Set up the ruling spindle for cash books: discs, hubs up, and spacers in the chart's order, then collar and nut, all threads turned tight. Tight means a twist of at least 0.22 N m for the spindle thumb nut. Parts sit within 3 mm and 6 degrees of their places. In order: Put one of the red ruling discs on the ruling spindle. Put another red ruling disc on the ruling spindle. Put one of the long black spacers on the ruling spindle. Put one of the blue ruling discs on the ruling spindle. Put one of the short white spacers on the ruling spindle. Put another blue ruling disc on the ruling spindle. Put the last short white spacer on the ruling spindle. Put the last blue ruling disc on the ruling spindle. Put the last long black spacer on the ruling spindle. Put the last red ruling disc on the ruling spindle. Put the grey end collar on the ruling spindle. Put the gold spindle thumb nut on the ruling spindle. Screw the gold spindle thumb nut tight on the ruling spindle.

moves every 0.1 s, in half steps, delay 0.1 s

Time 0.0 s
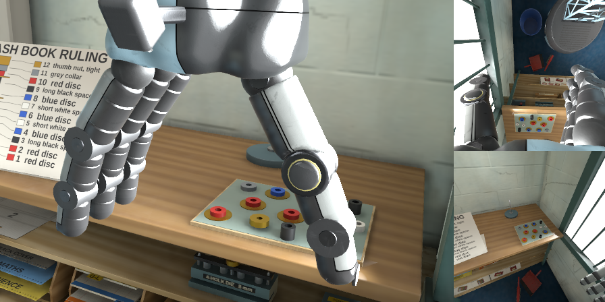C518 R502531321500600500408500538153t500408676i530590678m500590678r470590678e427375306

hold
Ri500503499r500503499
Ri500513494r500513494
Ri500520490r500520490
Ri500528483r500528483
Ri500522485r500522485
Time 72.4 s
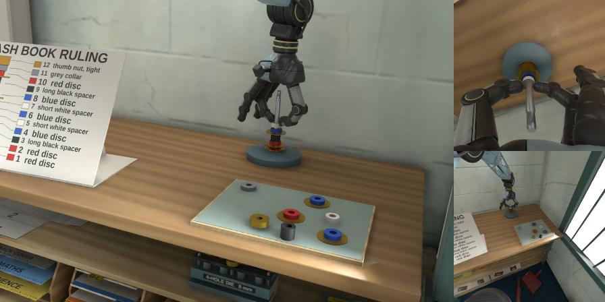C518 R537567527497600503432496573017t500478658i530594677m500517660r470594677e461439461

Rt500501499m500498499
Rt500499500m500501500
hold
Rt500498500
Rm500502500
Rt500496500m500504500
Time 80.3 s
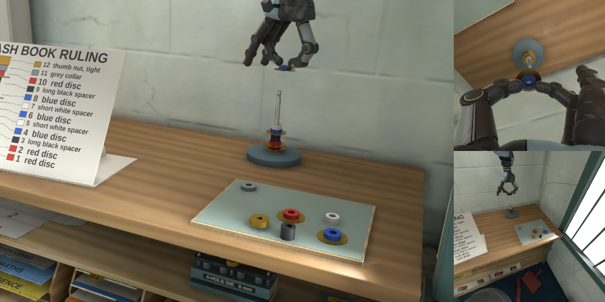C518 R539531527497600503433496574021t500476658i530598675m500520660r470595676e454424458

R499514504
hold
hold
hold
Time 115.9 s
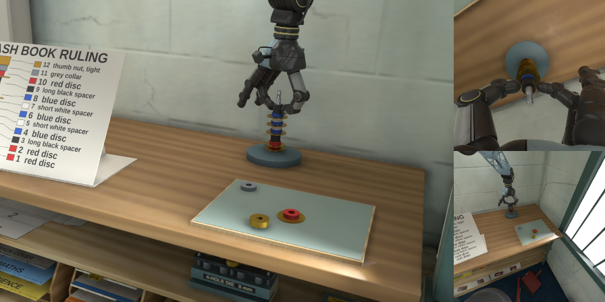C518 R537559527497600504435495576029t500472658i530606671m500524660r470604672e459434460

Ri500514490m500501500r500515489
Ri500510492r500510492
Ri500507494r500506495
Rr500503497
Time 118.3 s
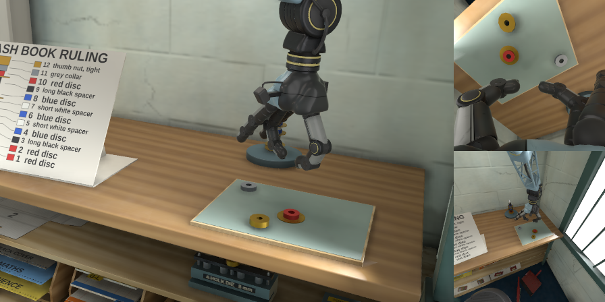C518 R537568453498600504445495583034t500471658i530624657m500527660r470624657e458421419

R502558425500502500500
R501552455498502500500
R499536484
R498518498
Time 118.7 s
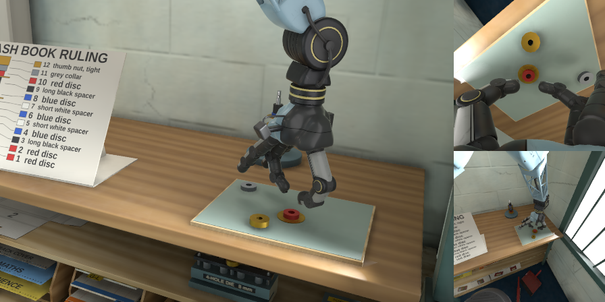C518 R537579439497600504447495584034t500471658i530624657m500527660r470624657e460427411

hold
hold
hold
hold
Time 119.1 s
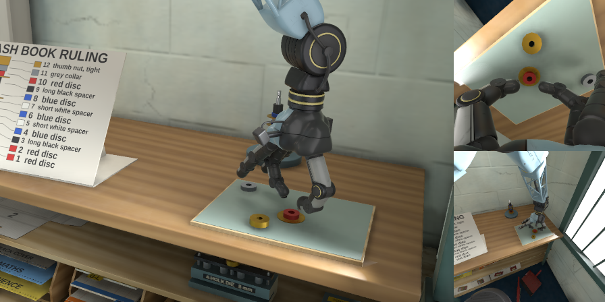C518 R537580439498600503447496585034t500471658i530624657m500527660r470624657e461429411

hold
R501510504
R501522506
R499530504
R500524502t500502500m500498500
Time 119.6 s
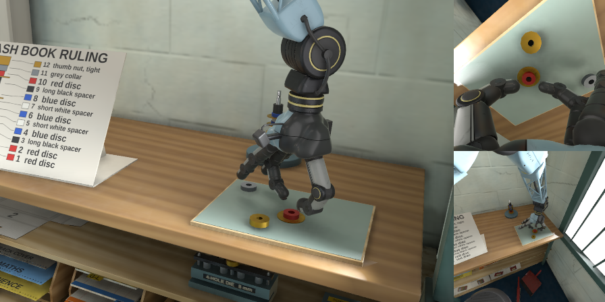C518 R537582440498600503447496585034t500471658i530624657m500527660r470624657e462430412

R500514500t500505500m500495500
R500508500t500505500m500495500
Rt500504500m500495500
R498500500t500503500m500495500
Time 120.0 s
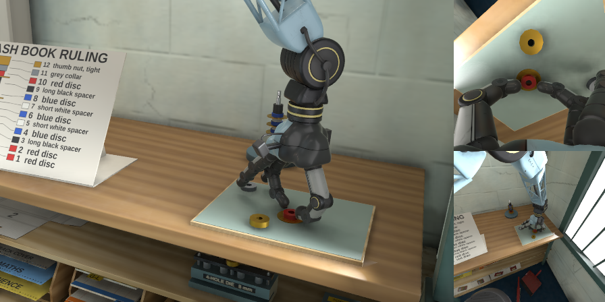C518 R537586440498600503447496585025t500475658i530624657m500523660r470624657e463433412

Rt500503500m500495500
Rt500503500
Rt500500499m500498499
Rt500501498i500496504m500495497r500496504
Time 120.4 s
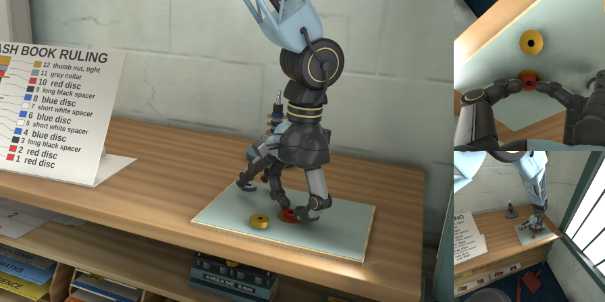C518 R537586440498600503447496585021t500476659i530624657m500520661r470624657e463432412

Rt500503497i500493506m500492495r500493506
R500496500i500493506r500493506
R500486500t500506498i500492506m500491497r500492506
R499470504i500492506m500492497r500492506
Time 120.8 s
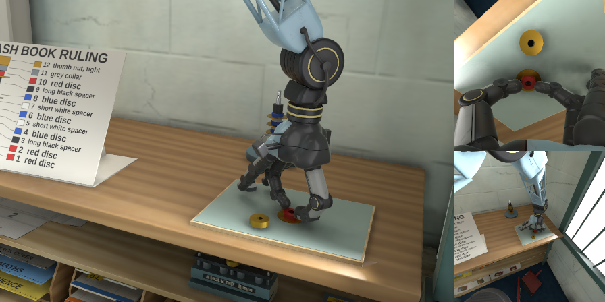C518 R537585440498600503447496585022t500475658i530618662m500519660r470618663e463432412

R500454510i500492506r500492506
R502440531500498500500i500492505r500492505
R502434558502496500500i500492505r500492505
R502434584500494500500i500492505r500492505
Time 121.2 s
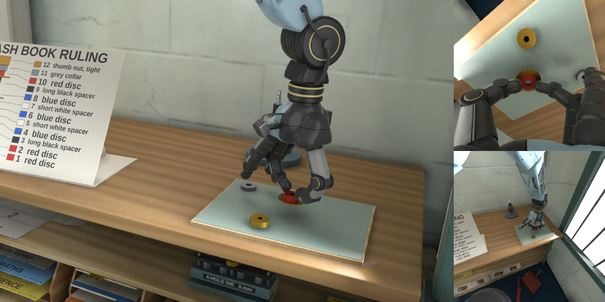C518 R537574446498600504446496584021t500475658i530607670m500519661r470607670e460425415

R502440595500494500500i500492505r500492505
R503444599500492502500
R504446597500492502500
R502444597500490500500
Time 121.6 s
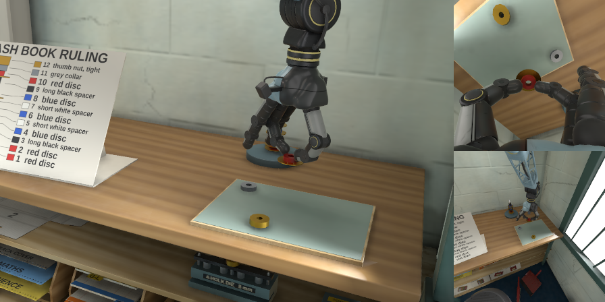C518 R538563465497600503441496581021t500475658i530599675m500519661r470599675e458421425

R502442597500490500500
R502442597500490500500
R504446597500492500500
R503448599500492500500
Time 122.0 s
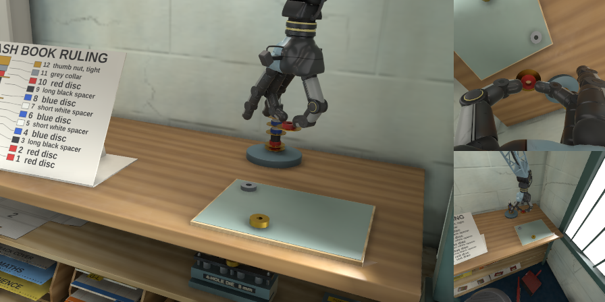C518 R538551484497600503436496577021t500475658i530599675m500519661r470599675e456418435

R501446598500492500500
R501446598502490500500
R503448599502490500500
R503448599500492500500
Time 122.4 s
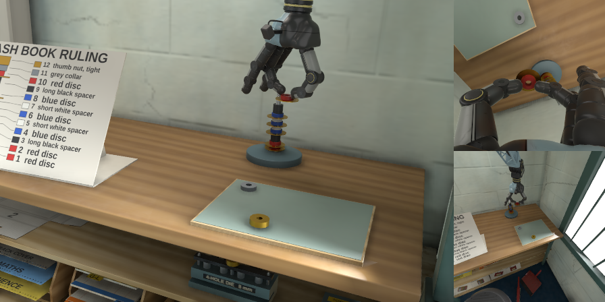C518 R539542502497600503432496573021t500475658i530599675m500519661r470599675e455418442

R503446599500492500500
R502450595500492500500
R502462584500494500500
R500488566500496500500
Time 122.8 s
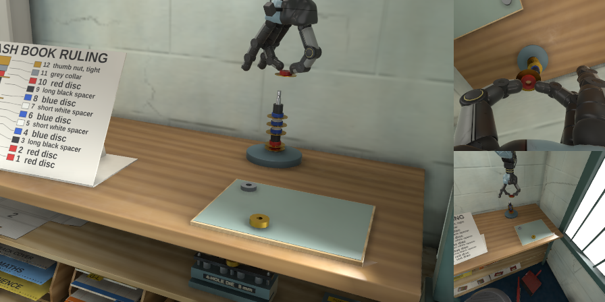C518 R539531521497600503428496569021t500475658i530599675m500519661r470599675e454421453

R499514541e508524520
R501522516
hold
hold
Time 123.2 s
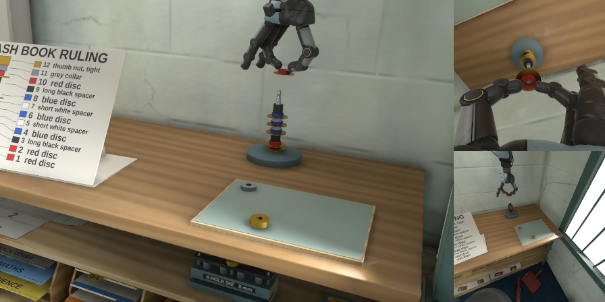C518 R539533528496600503427496568021t500475658i530599675m500519661r470599675e456426459

hold
R500500500
hold
R500500500
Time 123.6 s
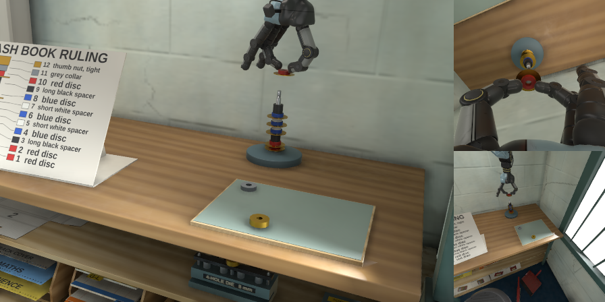C518 R539533528497600503427496568021t500475658i530599675m500519661r470599675e456426459

hold
hold
R495518497
R490534492
